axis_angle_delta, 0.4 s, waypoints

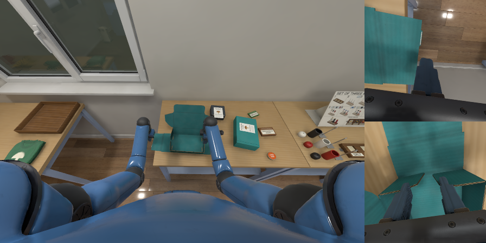R 506 -165 86, 3 -1 -100, -100 5 -4, 49. L 519 249 51, 1 4 -100, 11 99 4, 0. Base. Head 0 55. Camera 93 1 891, 58 0 -82, 0 -100 0

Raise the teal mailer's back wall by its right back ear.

right position: 0.2 0.1 -1.8; rotation: 0.24 0.91 0.33 1.9; gripper: 5.1
left position: 0.7 0.0 -0.4; rotation: 0.15 0.98 0.12 0.3; gripper: 0.0
